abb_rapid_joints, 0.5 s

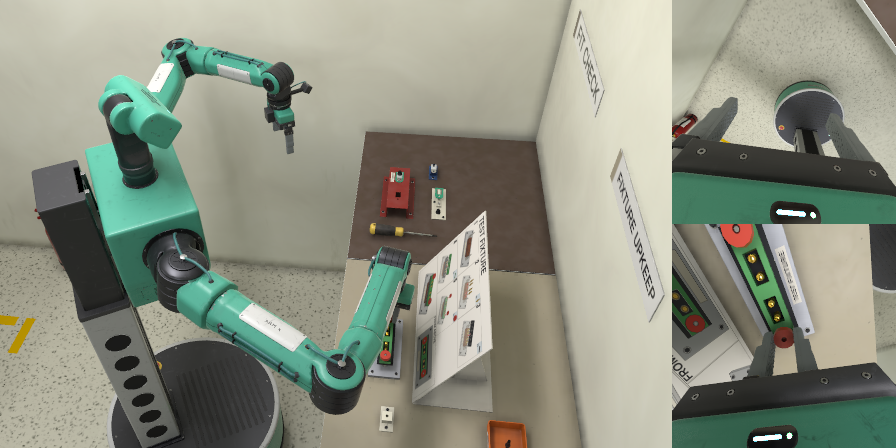R joints 79 60 -89 108 -98 83 -1, 542 -320 65, -1 0 -100, -76 65 1, 23. L joints 96 62 -85 120 98 -98 59, 484 291 228, 0 0 -100, 0 -100 0, 110. Torso joints 622. Base. Camera 41 -1209 1437, 26 65 -71, 92 -39 -2
T_ROB_R: MoveAbsJ [79.0,59.7,-89.3,108.3,-97.7,83.5,-0.6], vmax, fine, tool0;
T_ROB_R: g_MoveTo 23.1;
T_ROB_L: MoveAbsJ [96.0,62.0,-84.6,120.0,97.8,-97.8,58.8], vmax, fine, tool0;
T_ROB_L: g_MoveTo 110.0;
Set_torso [621.8];
Set_base [0.0,0.0,0.0];

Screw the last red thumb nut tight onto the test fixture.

T_ROB_R: MoveAbsJ [76.3,59.5,-86.5,108.2,-98.8,84.5,69.6], vmax, fine, tool0;
T_ROB_R: g_MoveTo 13.2;
